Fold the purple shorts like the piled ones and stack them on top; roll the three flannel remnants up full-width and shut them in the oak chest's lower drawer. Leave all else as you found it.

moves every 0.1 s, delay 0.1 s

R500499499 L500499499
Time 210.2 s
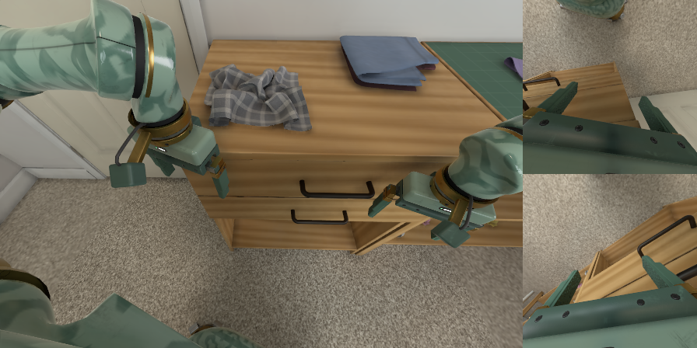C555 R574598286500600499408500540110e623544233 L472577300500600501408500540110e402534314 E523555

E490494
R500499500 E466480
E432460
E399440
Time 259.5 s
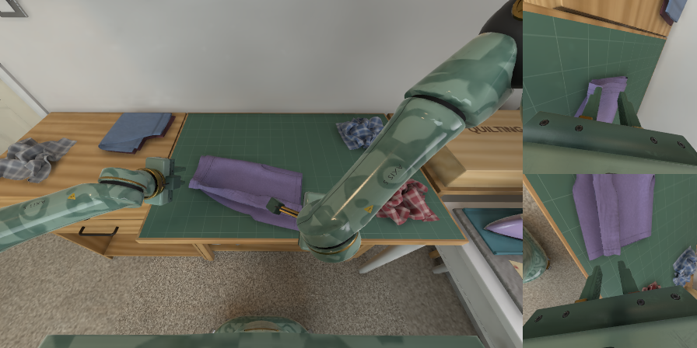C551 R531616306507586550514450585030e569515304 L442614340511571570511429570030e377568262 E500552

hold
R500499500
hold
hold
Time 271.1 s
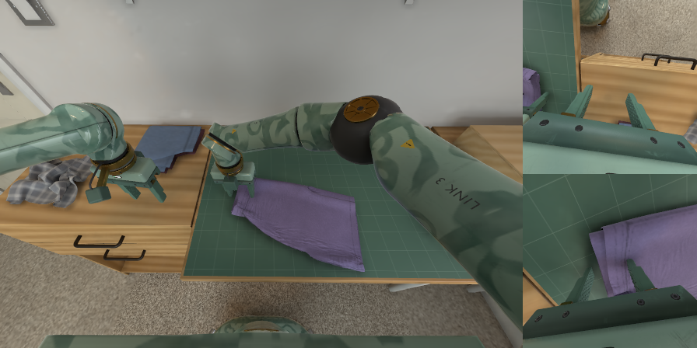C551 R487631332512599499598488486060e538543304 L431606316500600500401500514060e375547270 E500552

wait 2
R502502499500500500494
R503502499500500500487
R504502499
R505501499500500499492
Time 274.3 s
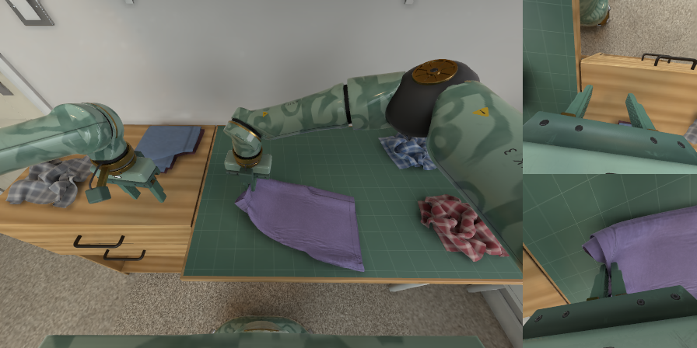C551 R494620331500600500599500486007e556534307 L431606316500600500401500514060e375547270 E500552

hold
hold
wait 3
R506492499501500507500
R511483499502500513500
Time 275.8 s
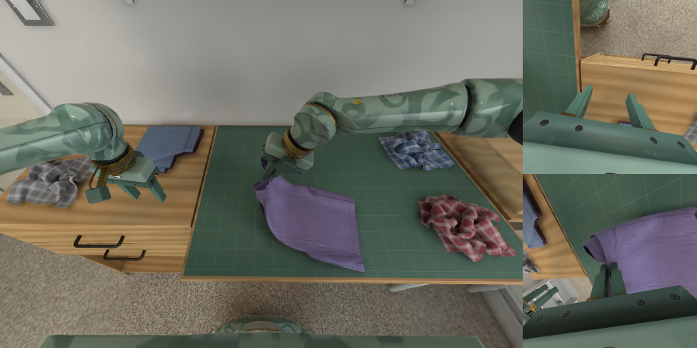C551 R506604329455589507588546487007e594534301 L431606316500600500401500514060e375547270 E500552

R522486496502500517500
R522487496502499517500
R522491496502499516500
R523495496502500515500
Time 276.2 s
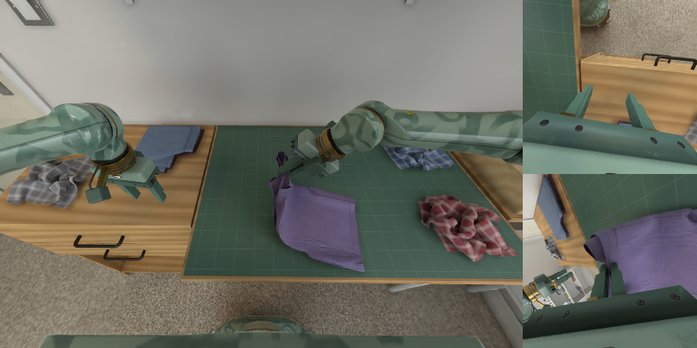C551 R516599328434575509574567490007e612541289 L431606316500600500401500514060e375547270 E500552

R524498496502500515500
R523498496502500515500
R524498497502500514500
R524498497502500514500
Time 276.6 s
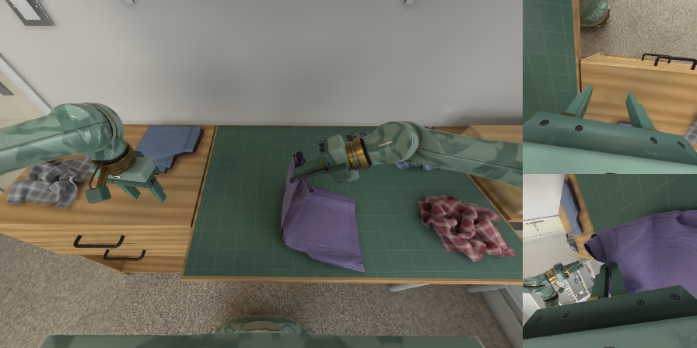C551 R525598326420559512558581491007e624549277 L431606316500600500401500514060e375547270 E500552

R524502496502500511500
R525505496502500507500
R525507496501500505500
R525508496501500505500
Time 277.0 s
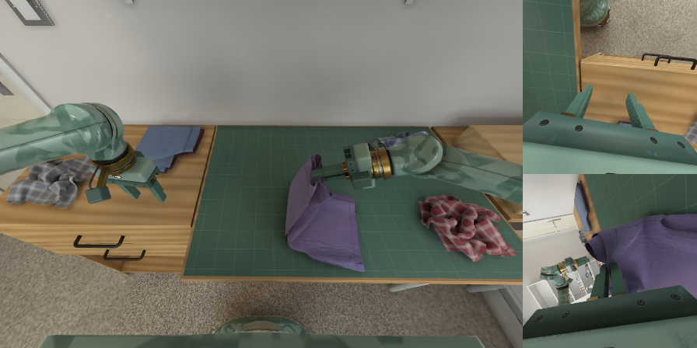C551 R536599325413547513547588493007e630554266 L431606316500600500401500514060e375547270 E500552

R525508495501499505500
R525508496501499505500
R523511496
R521515496
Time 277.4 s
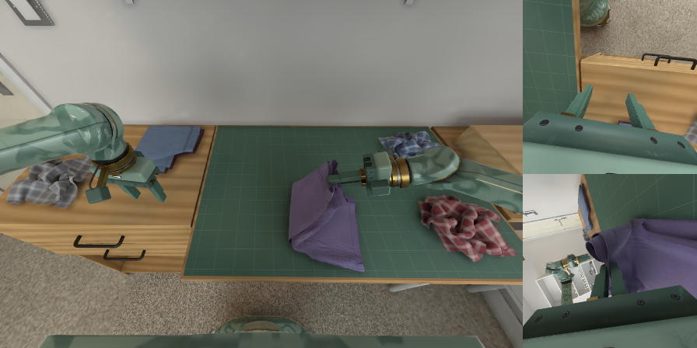C551 R546603323410541513540591494007e633556259 L431606316500600500401500514060e375547270 E500552

R520517497
R519518497
R519518497
R519518497500500499500
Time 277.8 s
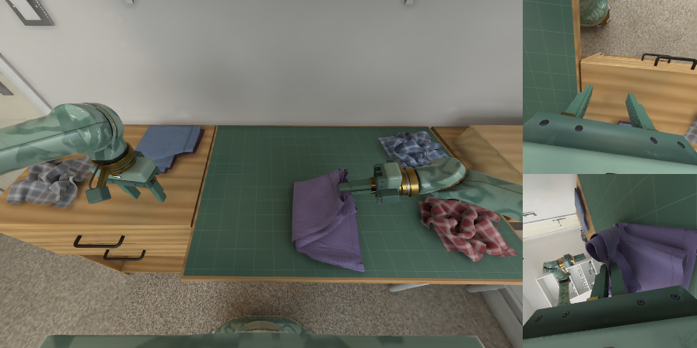C551 R555610322409540513540591494007e634557255 L431606316500600500401500514060e375547270 E500552

R520522497499500496500
R520525497499500493500
R513517498
hold
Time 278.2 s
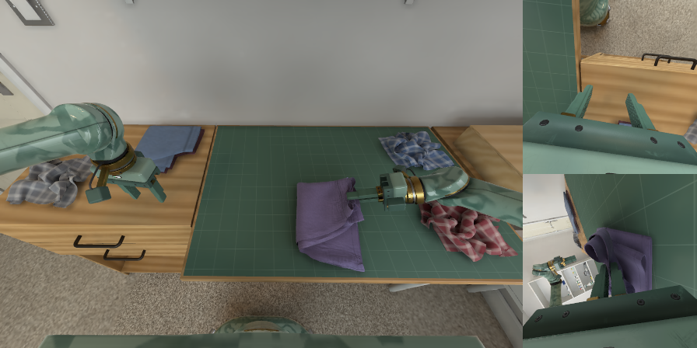C551 R563619321412546513546589494007e634558254 L431606316500600500401500514060e375547270 E500552

R500500499500500499500
hold
hold
R500500500
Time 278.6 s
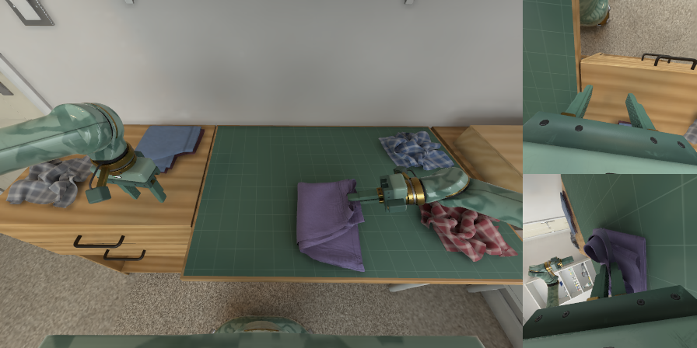C551 R563620321413547513547588494007e634558254 L431606316500600500401500514060e375547270 E500552

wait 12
R502504499499500498500e500497502
R504508499499500497500e500497503
R504506500
R502502499500500499500
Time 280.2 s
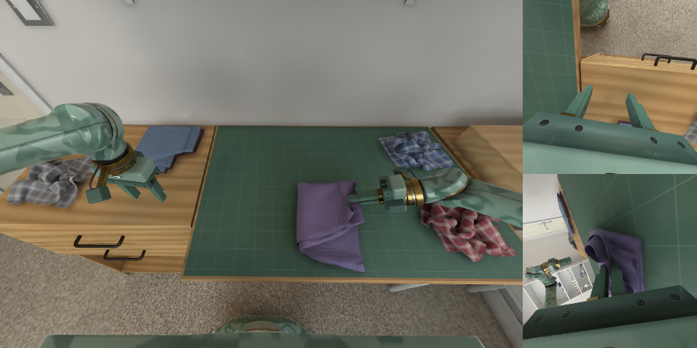C551 R564622321414549512549587493007e634558255 L431606316500600500401500514060e375547270 E500552

hold
hold
R500500500
hold
R500500500500500500516
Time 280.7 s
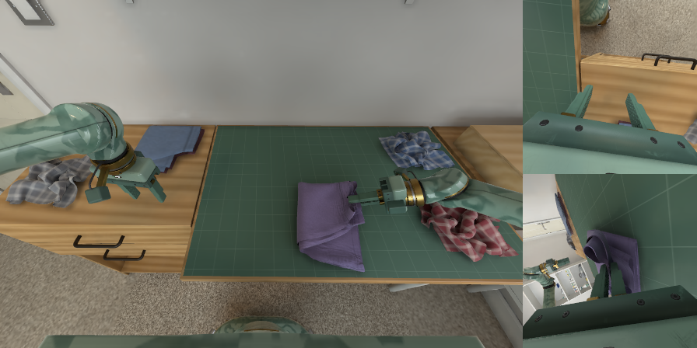C551 R564622320414550512549587493007e634558255 L431606316500600500401500514060e375547270 E500552

hold
hold
hold
hold
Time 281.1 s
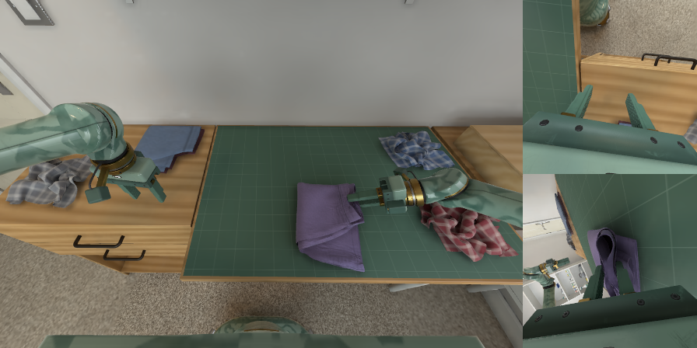C551 R564622321414550512549587493023e634558255 L431606316500600500401500514060e375547270 E500552

hold
R500499499
hold
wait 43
R506499499500500499500
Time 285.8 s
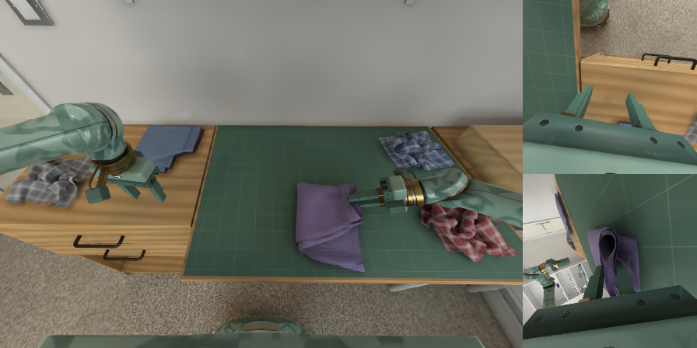C551 R564622320414550512549587493023e634558255 L431606316500600500401500514060e375547270 E500552

R514498498500500497500
R518497497500500497500
R519497496499500497500
R518498497499500497500
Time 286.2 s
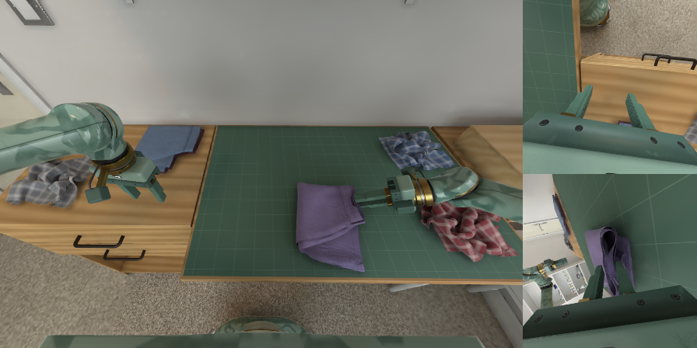C551 R570622320416553512552585493023e635556253 L431606316500600500401500514060e375547270 E500552

R518498497500500496509
R515495498499500492500
R510491498498500487518
R507490498497500484500
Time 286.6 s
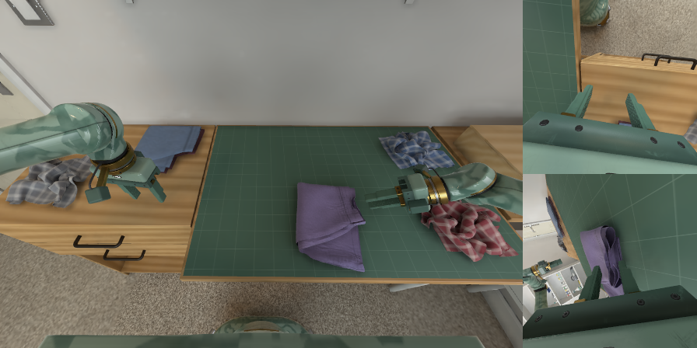C551 R577620319421560511560580491040e636553251 L431606316500600500401500514060e375547270 E500552

R507490498497500483510
R508490498498500483500
R508490498498500484500
R505493499498500489500
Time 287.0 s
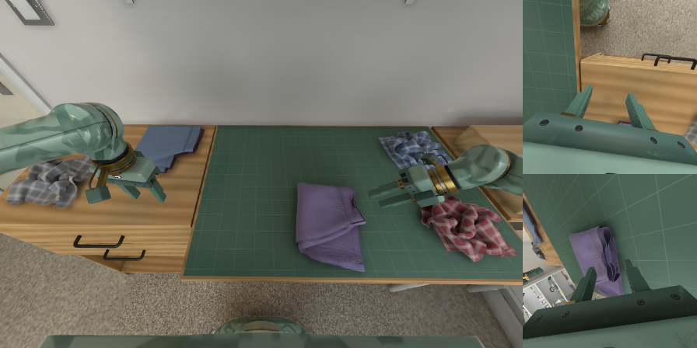C551 R580616318438578509577563489051e637547249 L431606316500600500401500514060e375547270 E500552

hold
hold
hold
R495502501499500493503
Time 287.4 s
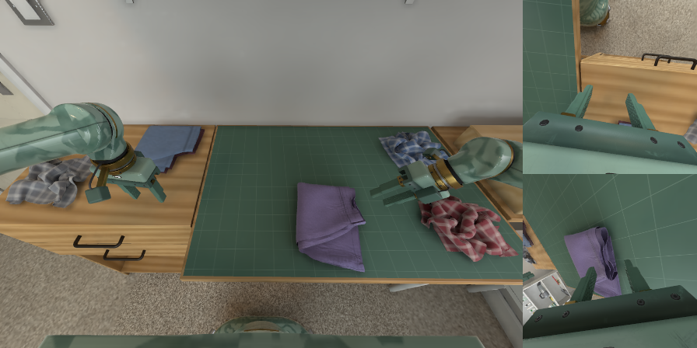C551 R581615318443582508581557488051e638546250 L431606316500600500401500514060e375547270 E500552

R490504503498499485505
R487504504498499481500
R487504504498499481500
R488503504498499482500
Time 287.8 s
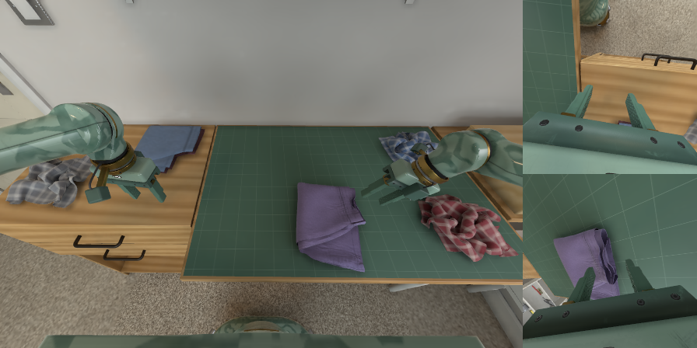C551 R577616319461592505591539488056e636547255 L431606316500600500401500514060e375547270 E500552

R488503505498499482505e485498532
R488503505498499481500
R488503504498499482500
R492508502498499489500
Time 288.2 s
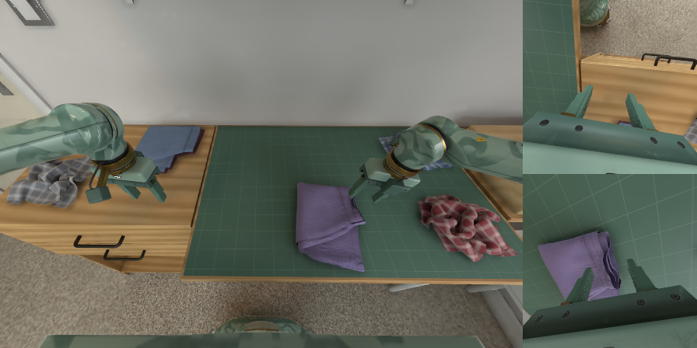C551 R572618321487599502598514489061e630547268 L431606316500600500401500514060e375547270 E500552

R496513500
R499515499
R499516499
R498516500
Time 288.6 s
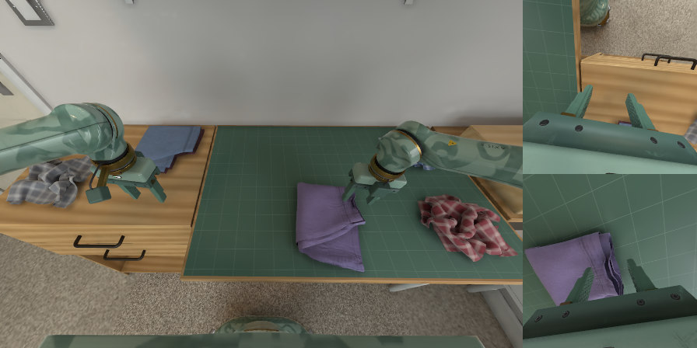C551 R570623322493600500599507489061e626548274 L431606316500600500401500514060e375547270 E500552

R498515500
R499509500
hold
hold
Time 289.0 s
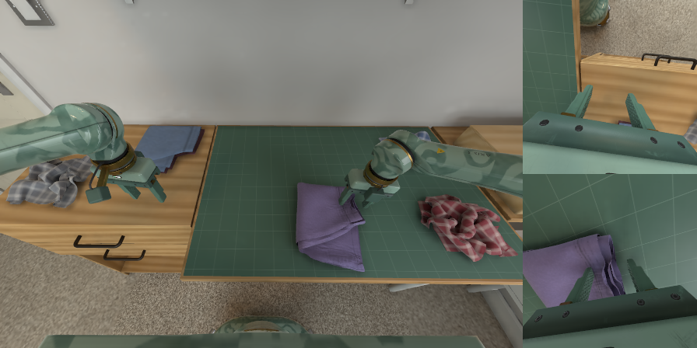C551 R570629322493600500599507489061e625551275 L431606316500600500401500514060e375547270 E500552

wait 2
R500501500
R500502500500500500492
R498502500
R497501500501500500492
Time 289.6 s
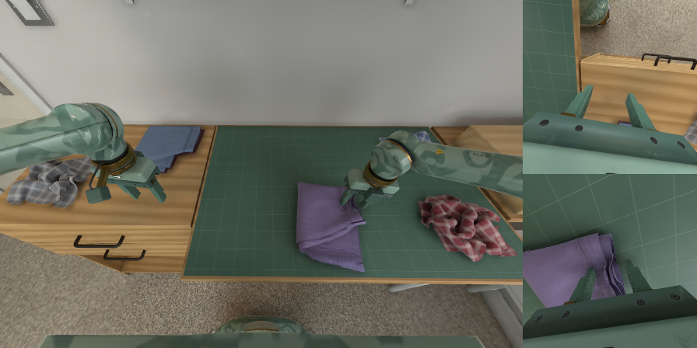C551 R569629322493600500599507489053e625552275 L431606316500600500401500514060e375547270 E500552

R496500500
R496499500500500499492
R496499500
R497500500500500500490
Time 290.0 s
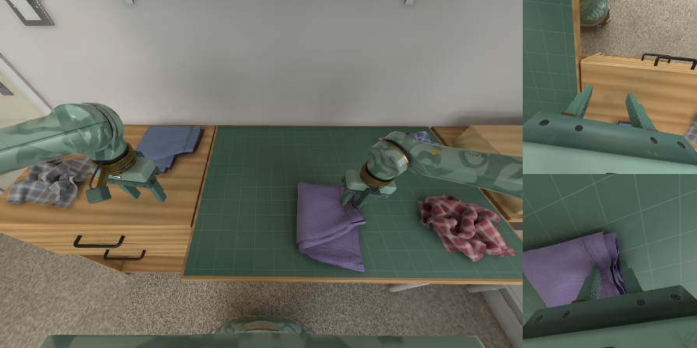C551 R568629322493600501599507490037e624552276 L431606316500600500401500514060e375547270 E500552

R496500500500500500490
R496500500500500500490
R496500500500500500490
R496500500500500500493
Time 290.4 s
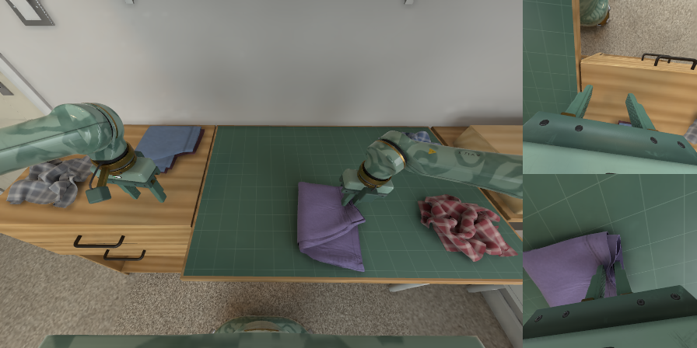C551 R566629322493600501599507489017e623552277 L431606316500600500401500514060e375547270 E500552

R496500500
R496500500
hold
R499501500
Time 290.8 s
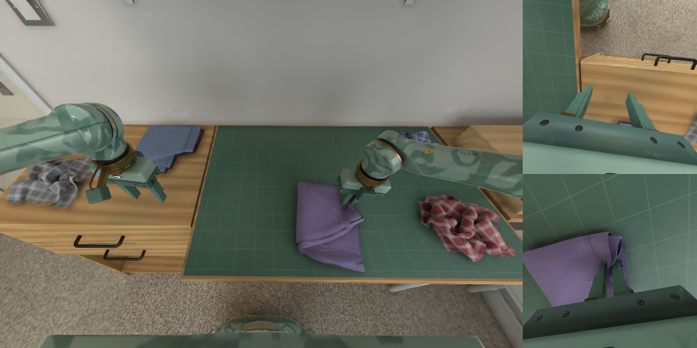C551 R565629323494600501599507489011e622552278 L431606316500600500401500514060e375547270 E500552

R499501500500500501495
R499501500500500501495
R500502499
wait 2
R500502499500500500490
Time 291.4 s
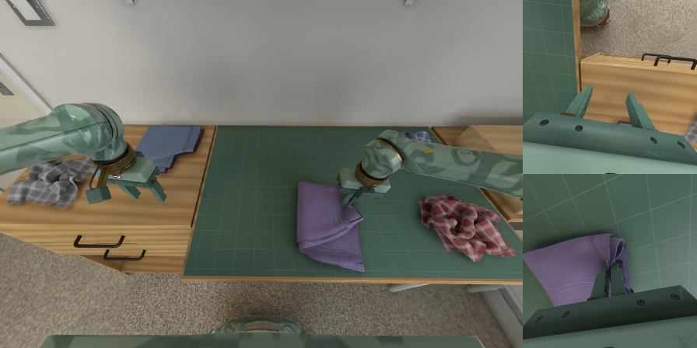C551 R565629323493600501599507490006e622552278 L431606316500600500401500514060e375547270 E500552

hold
R501502498
hold
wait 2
R502500498500500506500
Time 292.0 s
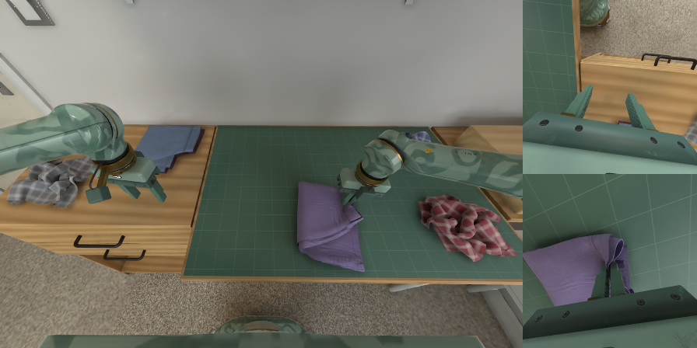C551 R565629323493600502599507490005e622552278 L431606316500600500401500514060e375547270 E500552

R503498498500500512500
R503496498501500515500
R503494499502500516500
R503493499502500516500
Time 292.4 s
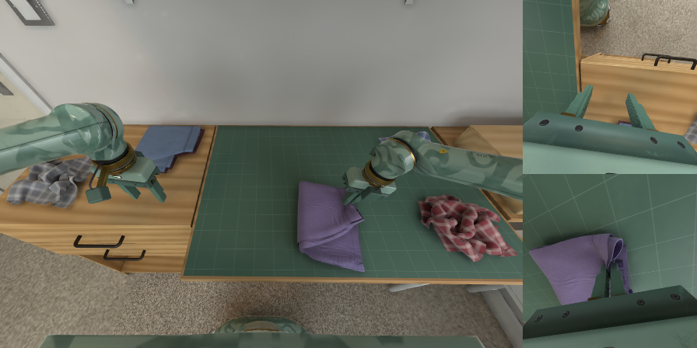C551 R565628323479598502597521490005e626553272 L431606316500600500401500514060e375547270 E500552

R503493500502500516500
R503493500502500516500
R503493500502500515500
R502495499501500510500
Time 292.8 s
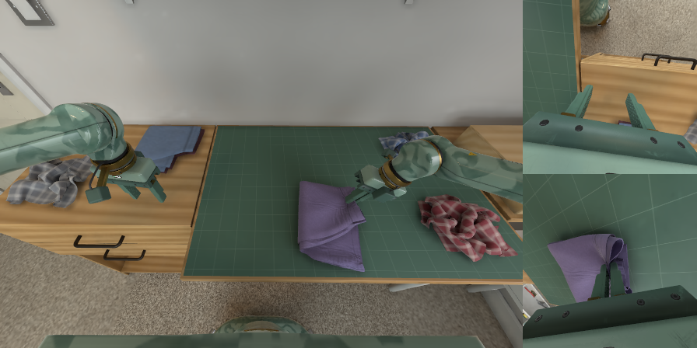C551 R566625322458591504590542491005e631553264 L431606316500600500401500514060e375547270 E500552

hold
R500499500
hold
hold
